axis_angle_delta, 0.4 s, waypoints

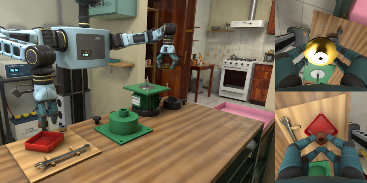R 442 -429 977, 0 1 -100, -97 24 0, 23, tips 19 -19 129, 19 20 131, -19 5 131, -19 -4 130. L 445 302 1102, 0 0 -100, 98 18 0, 63, tips 19 39 123, 19 -41 126, -19 -40 126, -19 38 125. Base. Camera 1072 -701 1253, -63 74 -25, 76 65 3

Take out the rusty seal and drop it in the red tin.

right position: -0.1 -0.6 -1.0; rotation: -1.00 0.01 0.02 0.5; gripper: 0.8; thumb: 0.0 2.7 -1.3; index: 0.0 -4.5 -3.1; middle: 0.0 -3.8 -3.3; ring: 0.0 3.6 -3.3
left position: 0.0 0.1 0.1; gripper: 4.9; thumb: 0.0 -1.2 -0.3; index: 0.1 2.0 -0.3; middle: 0.1 2.0 -0.4; ring: 0.0 -1.8 -0.3
base: 0.0 0.0 0.0
